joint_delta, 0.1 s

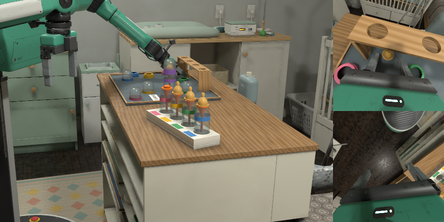R joints 90 64 -80 131 -83 98 -112, 422 -270 1097, 0 0 -100, 0 100 0, 110. L joints 87 101 -126 85 -162 17 91, 403 854 874, 58 49 -65, 64 -77 -1, 56. Torso joints 691. Base. Camera 1116 -1316 1385, -33 90 -30, 94 35 1

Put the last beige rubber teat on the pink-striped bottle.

R500501500501500500500500 L503473487464504486513500 B500500500
